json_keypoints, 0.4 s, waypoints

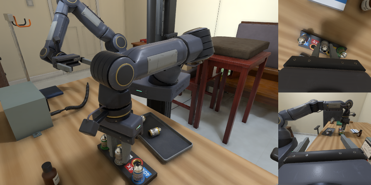R 445 -45 150, -4 100 -7, 100 4 7, 110. L 635 334 37, 0 0 -100, 9 -100 0, 29. Camera 861 565 370, -72 -53 -45, -59 81 -1
{"right": {"points": [449.5, -164.1, 158.1, 380.0, -47.4, 145.3, 509.6, -41.6, 154.2]}, "left": {"points": [634.2, 333.7, 156.8, 637.0, 309.1, 36.8, 632.5, 358.2, 36.8]}}

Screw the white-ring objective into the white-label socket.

{"right": {"points": [449.7, -164.0, 158.0, 380.2, -47.3, 145.2, 509.7, -41.5, 154.2]}, "left": {"points": [634.4, 333.4, 156.7, 647.2, 312.4, 36.7, 622.3, 354.9, 36.7]}}
